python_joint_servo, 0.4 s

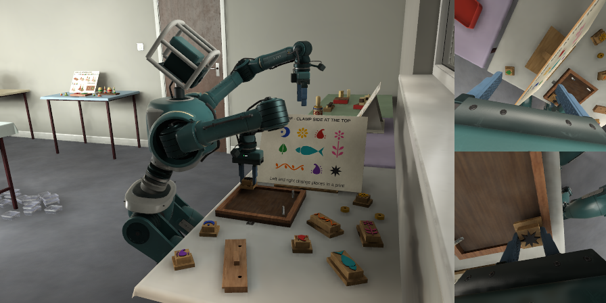R joints 107 13 -107 126 -83 70 39, 270 -8 60, -1 -1 -100, -94 34 0, 39. L joints 127 33 -104 72 -63 106 -140, 503 211 324, 0 0 -100, 0 -100 0, 110. Torso joints 259. Base. Camera 265 -1355 580, -5 96 -29, 100 4 -4
right.servo_j([1.865, 0.231, -1.864, 2.194, -1.452, 1.229, 0.679])
right.gripper.move(0.039)
left.servo_j([2.209, 0.568, -1.808, 1.257, -1.096, 1.845, -2.449])
left.gripper.move(0.110)
torso.move(0.259)
base.move(0.000, 0.000, 0.000)

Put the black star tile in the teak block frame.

right.servo_j([1.836, 0.221, -1.898, 2.187, -1.499, 1.210, 0.695])
right.gripper.move(0.030)
